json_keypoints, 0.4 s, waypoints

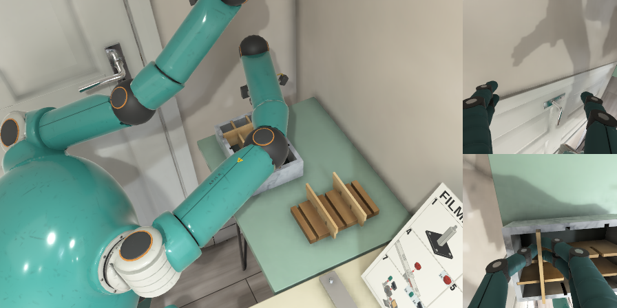R 611 -3 73, -2 -4 -100, -36 -93 4, 0, tips 0 -10 145, 12 7 146, -12 8 146. L 529 102 440, 13 81 -57, -20 -54 -82, 126, tips 0 75 145, 12 -74 147, -12 -74 147. Base. Camera -13 -714 1047, 38 53 -76, 73 -67 -11
{"right": {"points": [613.3, 1.7, 193.2, 614.7, 6.3, 72.9, 607.5, -12.5, 73.8], "thumb": [0.0, -9.6, 144.8], "index": [11.5, 7.2, 146.4], "middle": [-11.5, 7.9, 145.9]}, "left": {"points": [512.9, 4.8, 507.5, 514.5, 63.2, 379.7, 543.5, 141.7, 499.5], "thumb": [0.0, 75.1, 145.4], "index": [11.5, -74.1, 146.5], "middle": [-11.5, -74.1, 146.5]}, "base": [0.0, 0.0, 0.000]}

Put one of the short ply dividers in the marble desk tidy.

{"right": {"points": [614.1, 1.1, 180.9, 614.5, 6.1, 60.5, 607.4, -12.6, 61.4], "thumb": [0.0, 4.4, 138.8], "index": [11.5, -5.8, 140.4], "middle": [-11.5, -3.1, 140.9]}, "left": {"points": [513.1, 4.9, 507.2, 514.6, 63.3, 379.4, 543.7, 141.8, 499.2]}, "base": [-0.1, 0.1, 0.000]}
